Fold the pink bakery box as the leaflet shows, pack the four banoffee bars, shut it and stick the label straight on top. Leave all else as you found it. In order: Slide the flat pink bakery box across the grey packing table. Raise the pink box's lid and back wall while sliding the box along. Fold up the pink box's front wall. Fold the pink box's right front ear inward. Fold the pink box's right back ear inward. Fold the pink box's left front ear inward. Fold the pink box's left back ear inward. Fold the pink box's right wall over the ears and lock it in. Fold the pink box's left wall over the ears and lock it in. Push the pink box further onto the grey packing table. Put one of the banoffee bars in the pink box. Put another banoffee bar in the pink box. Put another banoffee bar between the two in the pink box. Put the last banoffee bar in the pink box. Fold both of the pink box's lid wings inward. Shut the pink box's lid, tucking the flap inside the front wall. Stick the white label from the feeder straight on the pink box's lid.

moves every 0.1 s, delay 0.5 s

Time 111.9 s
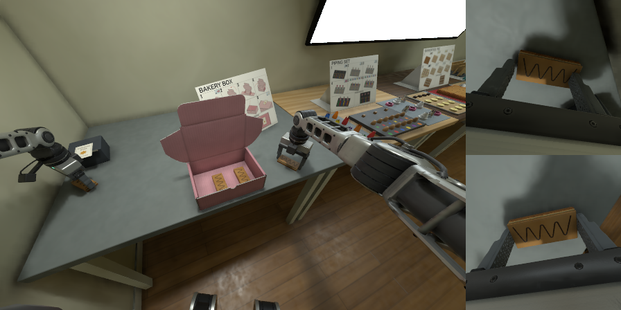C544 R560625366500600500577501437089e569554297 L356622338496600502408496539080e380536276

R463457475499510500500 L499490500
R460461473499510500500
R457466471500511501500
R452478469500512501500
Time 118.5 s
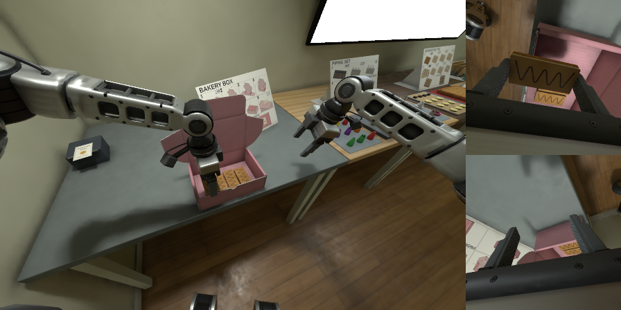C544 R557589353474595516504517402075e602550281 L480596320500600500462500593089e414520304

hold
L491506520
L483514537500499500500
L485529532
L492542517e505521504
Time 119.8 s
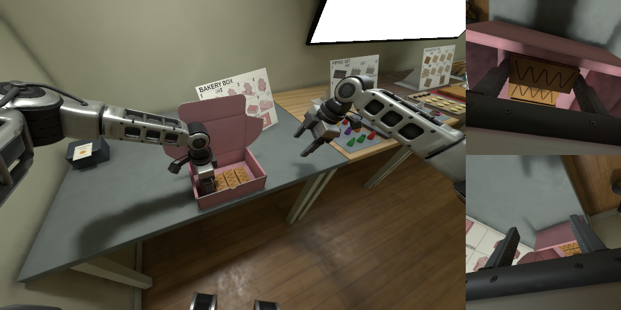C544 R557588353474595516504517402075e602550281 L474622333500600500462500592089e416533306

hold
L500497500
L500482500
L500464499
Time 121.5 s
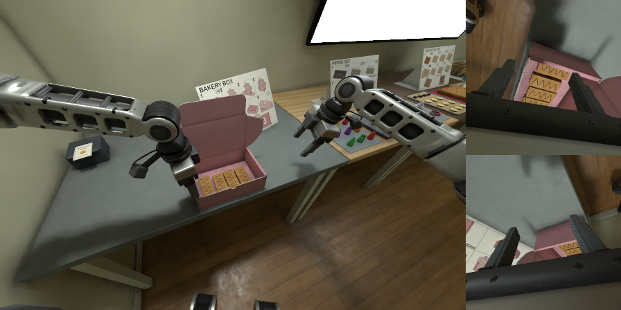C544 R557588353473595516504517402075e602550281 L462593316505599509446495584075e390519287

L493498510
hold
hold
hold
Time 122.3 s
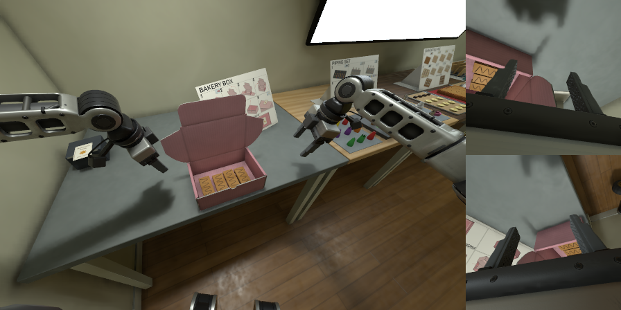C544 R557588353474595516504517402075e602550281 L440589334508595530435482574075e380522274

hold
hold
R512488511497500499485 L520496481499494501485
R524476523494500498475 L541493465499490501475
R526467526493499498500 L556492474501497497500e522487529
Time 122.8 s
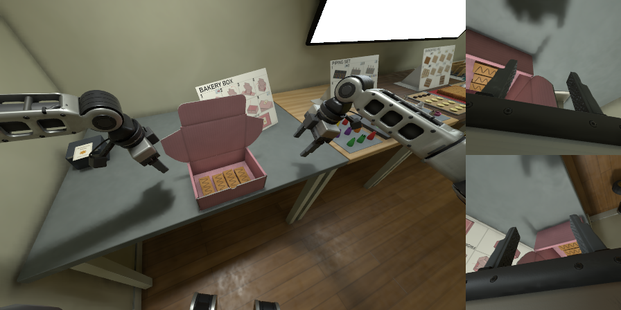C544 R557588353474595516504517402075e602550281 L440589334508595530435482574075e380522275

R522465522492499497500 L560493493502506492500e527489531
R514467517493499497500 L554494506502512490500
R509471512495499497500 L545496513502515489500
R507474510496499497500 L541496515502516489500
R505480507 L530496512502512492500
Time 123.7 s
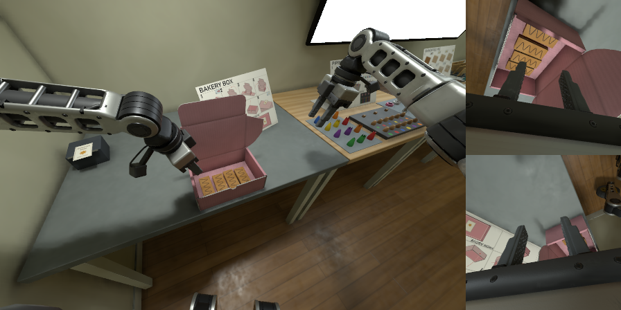C544 R569568366478598500506502400050e581528297 L474585328524592530440489580050e394519292

hold
hold
L499500500
hold
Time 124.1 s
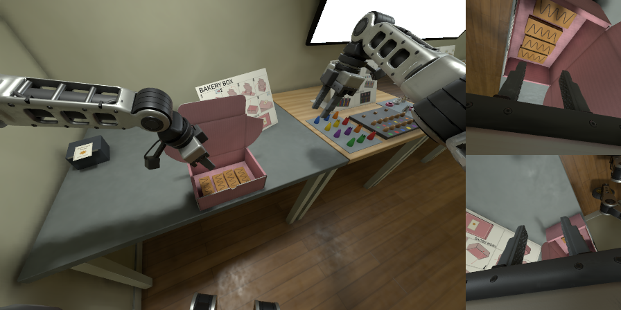C544 R570564368479598499506500400050e578525298 L480584330531590530446491584050e396519293

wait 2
Le499506500
Le497517500
L500501500e497526500
Re499501501 Le497528499
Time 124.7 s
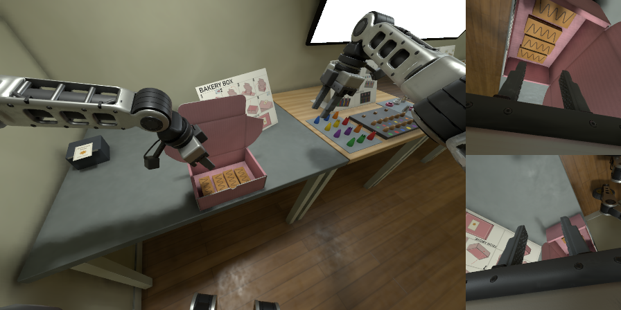C544 R570565368479598499506500400050e578525298 L479584330531590530446491584050e395519293

Le497528498
Le499529498
Le500528498
Le502527498
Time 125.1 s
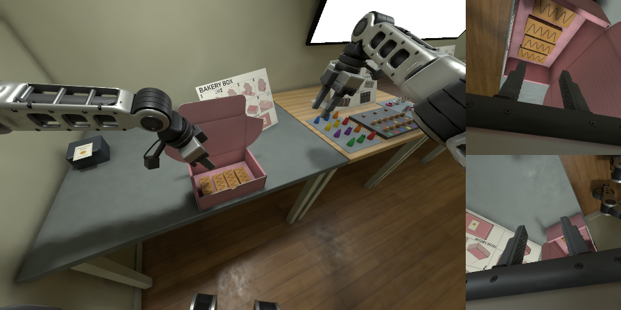C544 R570564368480598499506500400050e578525298 L479584330531591529446491584050e394525293

Le504528498
Le505529497
Le508530497
Le509530496
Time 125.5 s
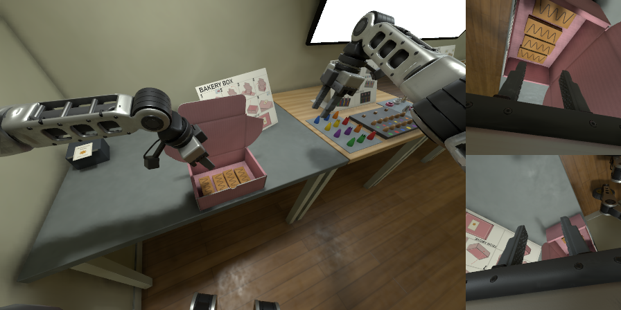C544 R570564368479598499506500400050e578525298 L479584330531590529446491584050e394538292

Le510529496
Le512530495
Le515531495
L500500500500500500500e513524495
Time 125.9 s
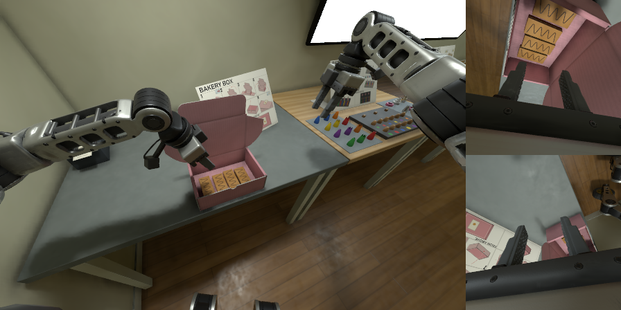C544 R570564368479598499506500400050e578525298 L479584330531590529446491584050e396550291

Le507512498
hold
hold
hold
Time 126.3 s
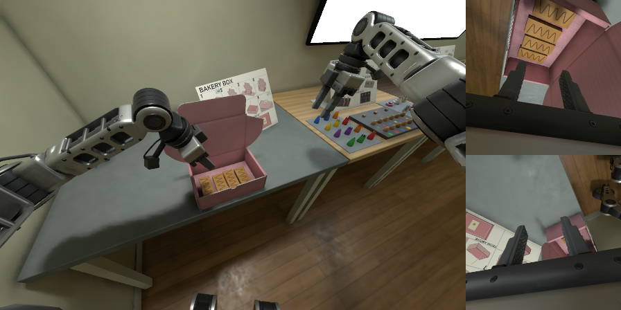C544 R570564368479598499506500400050e578525298 L479584330531590529446491584050e402563289

hold
B500500507
B498500522
R499500500 B495500539
R498500500500499500500 L498500500 B492500553
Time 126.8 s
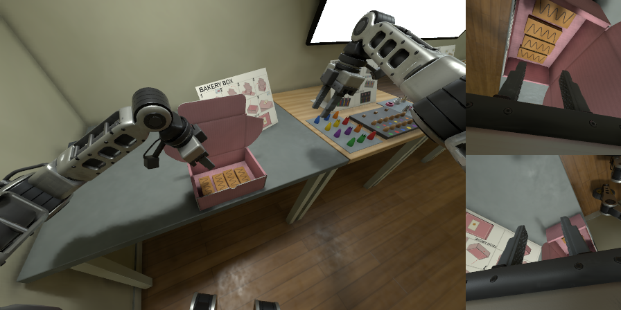C544 R570564368479598499506500400050e578525298 L479583330531590529446491584050e403566288

R498500500 B492500559
B492499558
B493499549
B495500534
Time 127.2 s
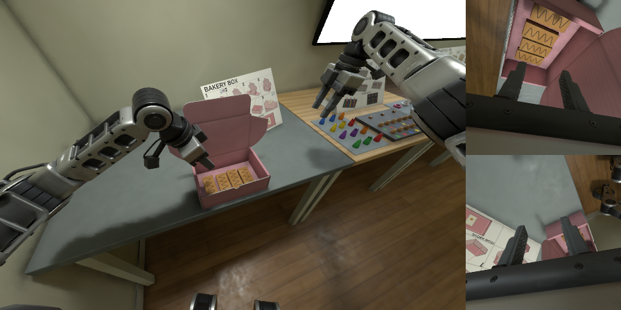C544 R570564368479598499506500400050e577525298 L479584330531591529446491584050e403566288

B498500515
R502500500 L502500500
L502500500
hold
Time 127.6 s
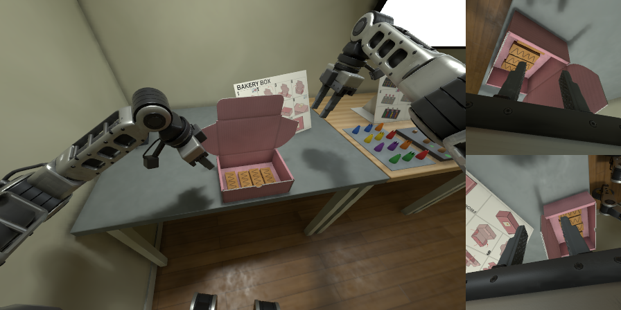C544 R569564368479598498507500400050e578525297 L479583331531590529446491584050e404566290

hold
hold
hold
R498501500 L499475505500502498500
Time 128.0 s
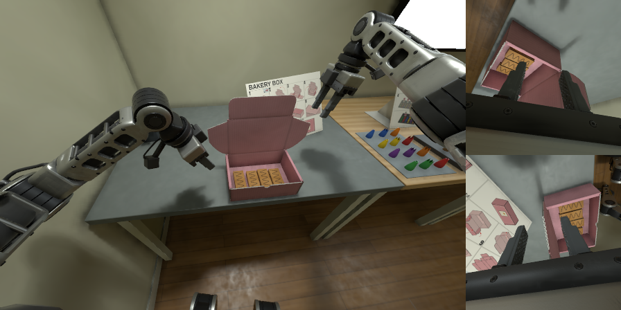C544 R570564368479598499507500400050e577525298 L479583330531590529446491584050e403566288

R495502499 L497451511501505495500
R495502499 L495442516502508492500
R495502499 L494448521502510489500
R494502500 L491463530502514484500
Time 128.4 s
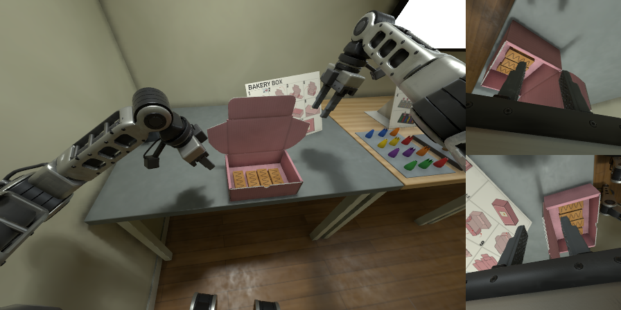C544 R570564368479598499507500400050e577525298 L479583330531591529446492584050e403566288

R495503500 L489482537503517481500
R494503500 L489510536504516482500
R495502499 L491533530503514485500
R495502499 L493548521502510489500
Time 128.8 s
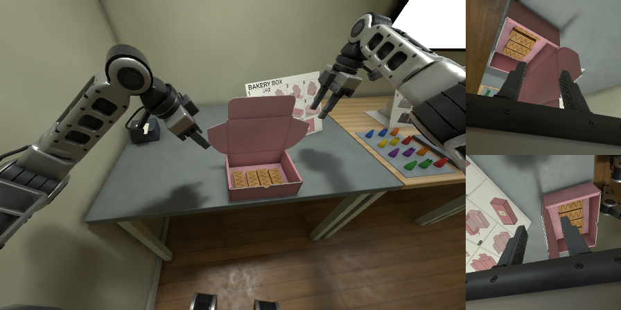C544 R568565367479598499507500400050e578527298 L477561337544586527455495589050e403558293

R495502500 L495551514502506492500
L497534507502503496500
L499512502
hold
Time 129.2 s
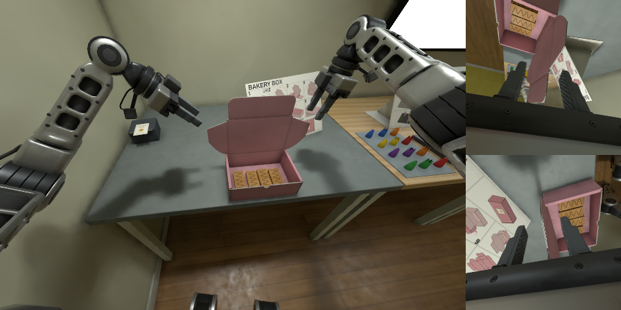C544 R565566367479598499507500400050e579528297 L473563352570570516477501597050e403563290

hold
hold
hold
R500500499
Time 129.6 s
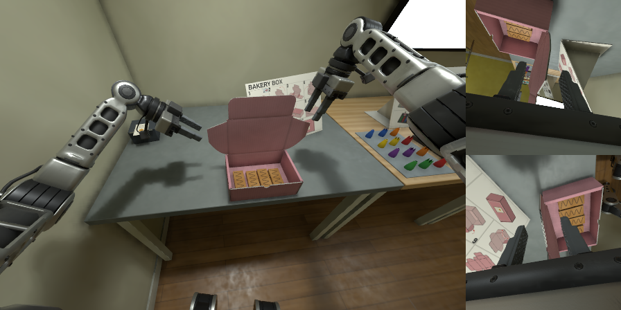C544 R564567367479598499507500400050e579529298 L472577355576564513483500599050e404569286

L501500500
hold
hold
hold
R497516499500500500497 L512510501500500500497
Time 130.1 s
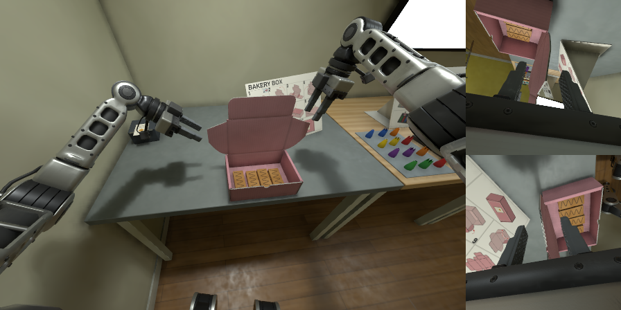C544 R564567367479598499507500400050e579529297 L472577355575564514483500598050e404569286

R494531499500500500490 L525520503
R494536500 L529523504500500500493
R495529500500500500460 L523519504500500500460
R496516500 L513511502500500500460
R498505500 L505504501
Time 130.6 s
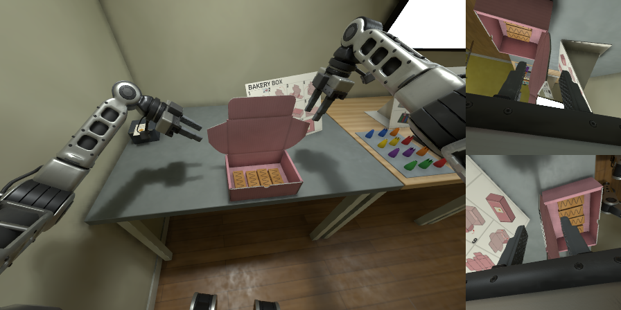C544 R564567367479598499507500400050e580531297 L472578355575564514482500598047e405570287

hold
hold
hold
R498503499499501500500 L503502499499498500500
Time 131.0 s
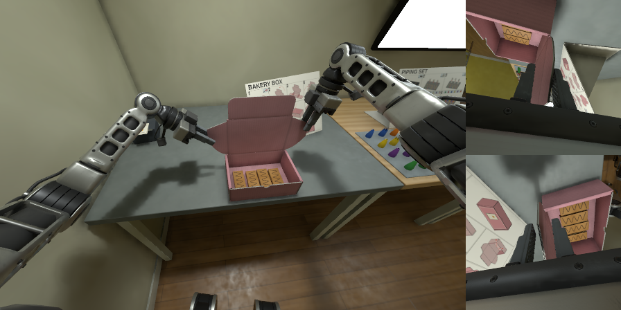C544 R561581367480598499507500400002e581537297 L483586357575564513483500598002e411573288

R498503496499508500500 L504503497499491500500
R498503492499516500500 L505503494499484500500
R498503490500520501500 L505503492500480500500
R497503491499520501500 L506503492499479500500
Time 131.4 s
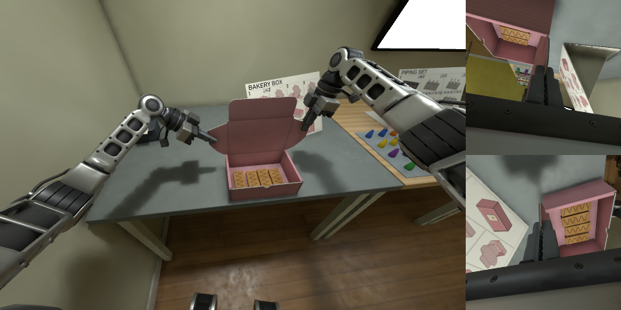C544 R562581367479598499506501400002e581538297 L483586357575564514482499598002e411573288

R496503491499521500500e514507492 L507503493499479500500
R495503491499521500500e514505491 L507503493498480500500
R495503491499521500500 L507503493498480500500
R494503492499521500500 L508503494498479500500
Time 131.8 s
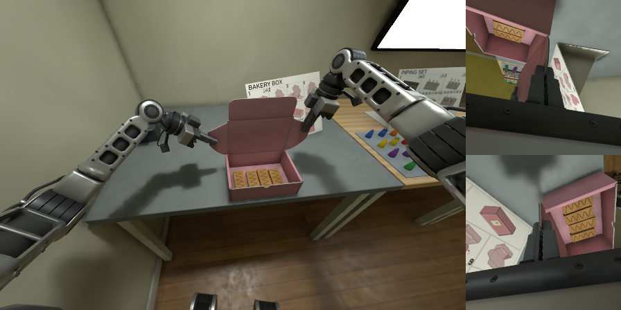C544 R561581364480598505482501402002e587541293 L484586355570564533459499591002e407576283

R494503492499521500500 L508503495498480500500
R493503492499521500500 L508503495498480500500
R493503493499520500500 L508503496498480500500
R492503493499520500500 L509503496498480500500
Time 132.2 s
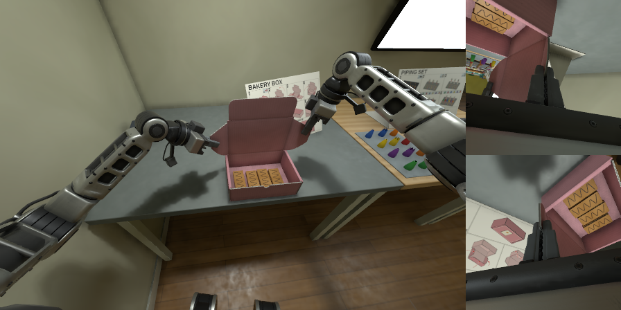C544 R560581360482598511452501412002e594544289 L486586352556564553432499573002e407580278

R492503494499521500500 L509502497498480500500
R491503494499521500500 L509502498498479500500
R491503495499520500500 L508502498498480500500
R491503496499520500500 L508502499498480500500
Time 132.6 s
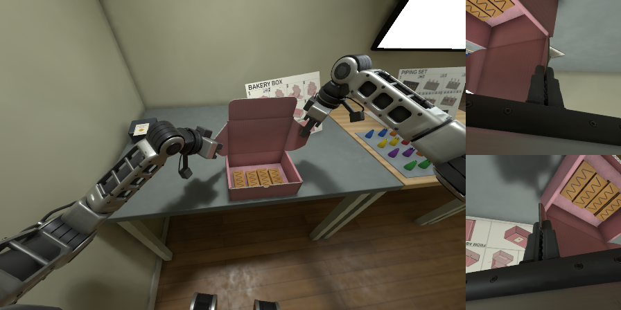C544 R558581358486598516427501431002e596547287 L488586350537563568413499549002e415586277

R490503496499521500500 L508502499498480499500
R490503497499521500500 L508502500499479499500
R490503497499520500500 L508502501499479500500
R491503497500519500500 L507503500500481500500
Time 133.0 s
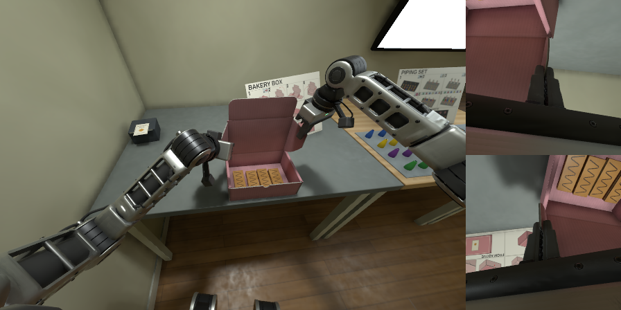C544 R555581356491598520411501454002e596549286 L491586349517563575403499522002e429590278

R494507493507512501500 L505506496506489500500
R499510487514504502500 L502509491513496501500
R501513485517500502500 L501511489517500502500
R501514486517500502500e526513470 L501511490517500502500
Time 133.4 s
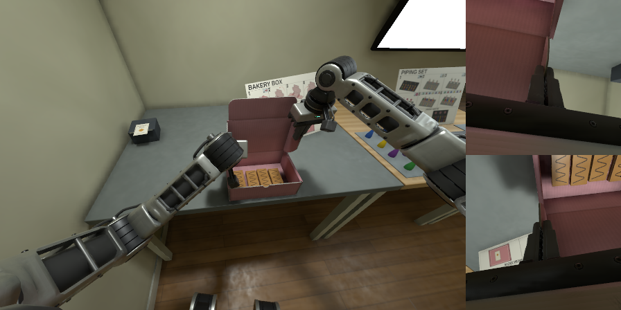C544 R551581354497598522401500484002e594550287 L495586349493563577400500491002e444591280

R501515486517500502500 L501511490517500502500
R501516487517500502500 L501512491517500502500
R501516488517500503500 L501512491517500502500
R501516489516500503500 L501511492516500502500
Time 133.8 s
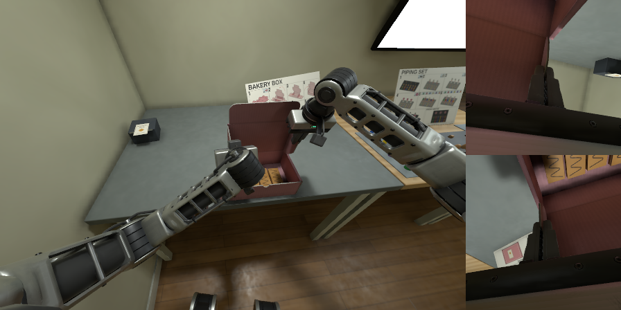C544 R551584349497590543400499494002e601556280 L496589345484544588402502481002e444594276

R501511492509500501500 L501507496510500502500
L501502499
hold
hold
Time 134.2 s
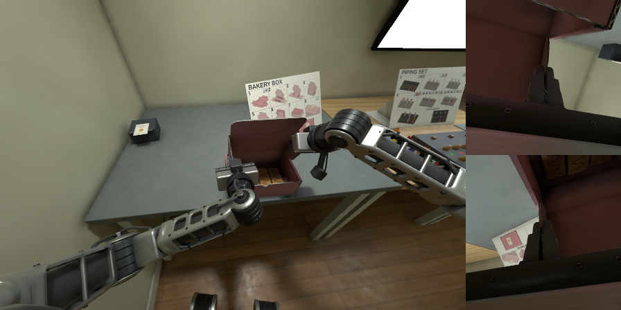C544 R551590344493574567400497494002e610561265 L497594341482518597402504481002e438597269

R499502499499500500523
hold
hold
L500500500500500500500
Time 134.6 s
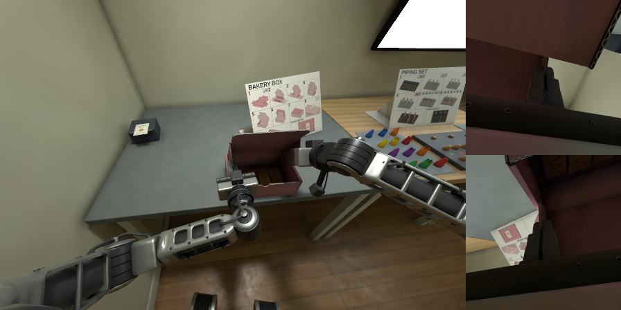C544 R552591343493570571400497494002e612563261 L497596340482512598402504482002e437597268

R501498499
R502487487
R506475477500498500500
R518476481499490495500
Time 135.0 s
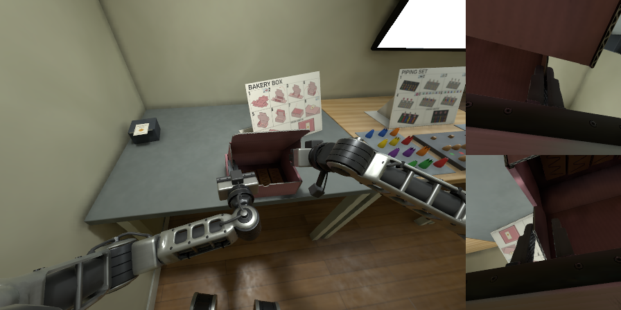C544 R551592342493571570400497494025e612563261 L497596340482513598402504482002e437597268

R532484492498481489500
R540490501497475486500
R540492505498473485475
R528489508499473484500
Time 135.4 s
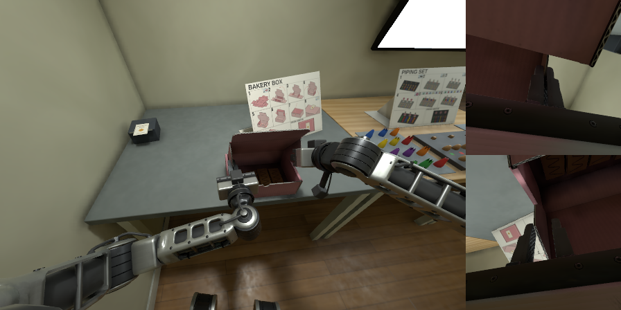C544 R552586337492571570400497493025e615560258 L497596340483513598402504482002e437597268

R513486509500473483500
R501483509501473483500
R495482509502473483500
R492482510502473482500
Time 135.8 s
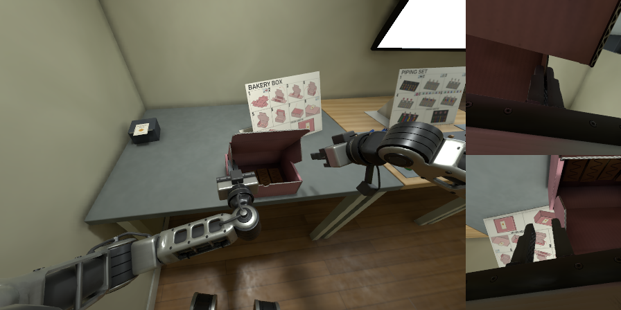C544 R567581336484575564410514460023e624547247 L497596340483513598402504482002e437597268

R493482510502473482500
R493481509502473482500
R492481509502474482500
R486481510502474483500
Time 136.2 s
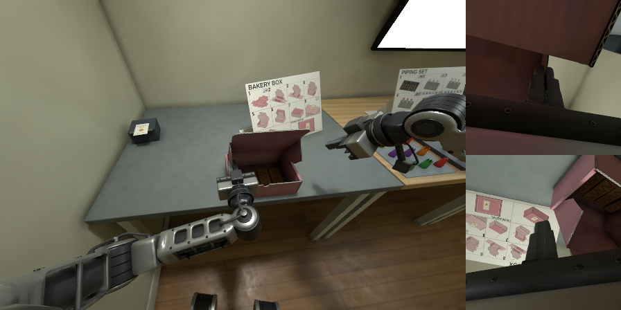C544 R569573341478580556444537426000e623544251 L497596340483513598402504482002e437597268

R478481510502476485500
R460486506501485490500e480491532
R443493501501494496500
R436499494501499499500
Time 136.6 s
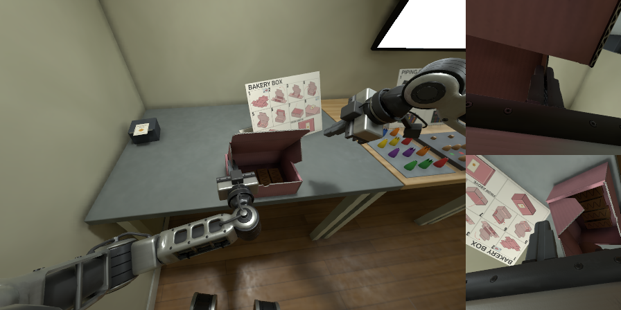C544 R566564345479584550488549413000e619542262 L497596340483513598402504482002e437597268

R438503487
R449506484
R462508483
R478511480
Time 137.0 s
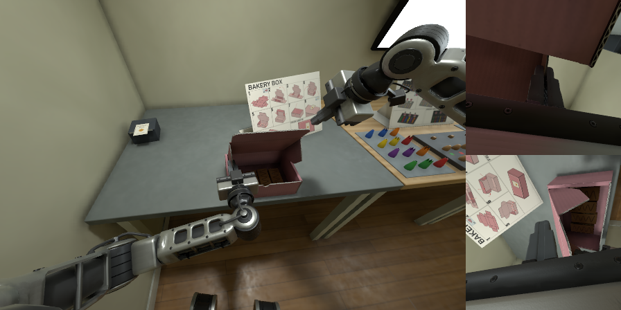C544 R546560346480586547511550414000e610539275 L497596340483513598402504482002e437597268

R491514478
R498519480
R500525483
R500531490
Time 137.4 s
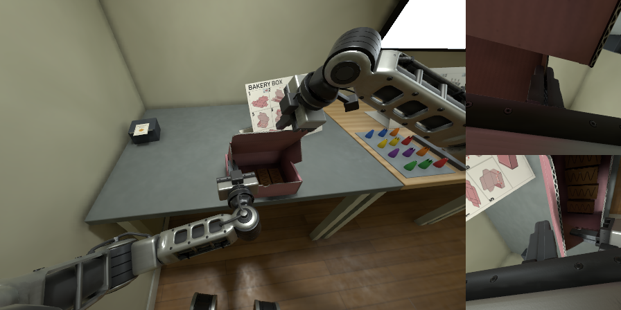C544 R527562340480586548511550414000e600541286 L497596340483513598402504482002e437597268

R500530496
R500518498
R500507498
R500502498
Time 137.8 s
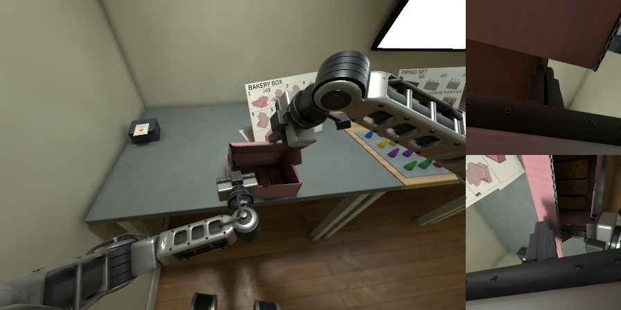C544 R525569332480585549510551415000e601545283 L497596340483511598402505482002e437597268

hold
hold
hold
L500500500499500501528
